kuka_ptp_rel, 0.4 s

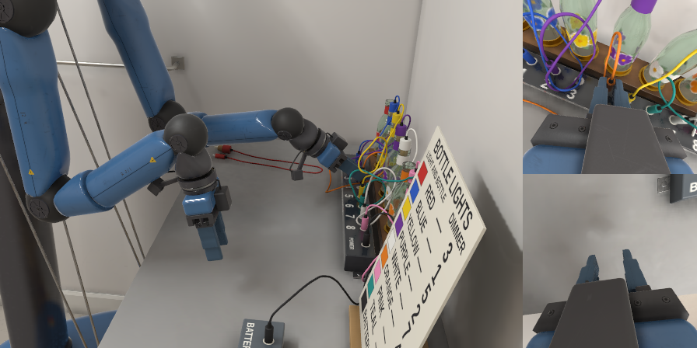R joints 7 -4 132 2 -114 -6, 415 -251 92, 24 0 -97, 0 -100 0, 41. L joints -16 16 88 -29 -58 36, 690 139 85, 78 21 -58, 26 -97 0, 12. Torso joints 627. Base. Camera 586 -1146 675, -9 90 -43, 99 12 3

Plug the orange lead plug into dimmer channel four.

L: PTP_REL {A1 1.71, A2 -0.85, A3 -0.82, A4 0.75, A5 2.61, A6 -0.45}
L: GRIP(0.3)
